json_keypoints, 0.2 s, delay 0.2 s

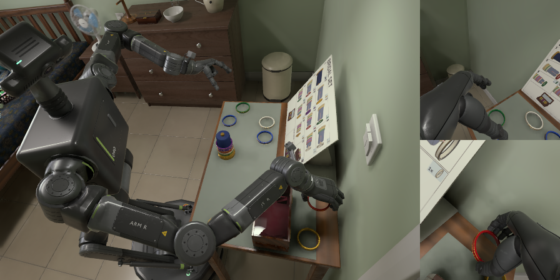R 670 -186 94, 1 0 -100, 98 -17 1, 65, tips 15 6 124, 21 85 126, 4 87 126, -12 80 122, -27 83 109. L 442 374 202, 57 -35 -74, -58 -81 -7, 94, tips 15 8 124, 23 -101 126, 7 -101 125, -9 -40 66, -21 -39 60. Camera 430 -557 915, -8 64 -76, 98 -9 -18
{"right": {"points": [668.1, -186.2, 213.6, 628.0, -179.0, 93.0, 711.5, -193.6, 94.1], "thumb": [14.9, 6.2, 124.4], "index": [20.7, 85.3, 125.6], "middle": [3.9, 86.6, 125.6], "ring": [-12.3, 80.2, 121.7], "little": [-27.3, 82.7, 109.3]}, "left": {"points": [372.9, 415.9, 291.1, 408.4, 328.0, 197.9, 475.3, 420.3, 206.4], "thumb": [15.4, 7.9, 124.4], "index": [23.4, -101.4, 125.8], "middle": [6.7, -101.5, 125.2], "ring": [-9.5, -39.9, 65.9], "little": [-21.0, -38.8, 59.6]}}

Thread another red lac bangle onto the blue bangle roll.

{"right": {"points": [639.4, -151.0, 287.6, 605.8, -146.6, 167.2, 675.8, -154.9, 168.1], "thumb": [14.8, 7.9, 124.4], "index": [20.8, 83.3, 125.6], "middle": [4.1, 84.6, 125.5], "ring": [-12.3, 79.9, 121.7], "little": [-27.5, 83.3, 109.2]}, "left": {"points": [373.0, 415.9, 291.1, 408.5, 328.1, 197.8, 475.3, 420.4, 206.4], "thumb": [15.5, 7.9, 124.6], "index": [23.4, -100.6, 125.3], "middle": [6.7, -101.8, 125.1], "ring": [-9.5, -39.9, 65.8], "little": [-21.3, -39.3, 59.2]}}
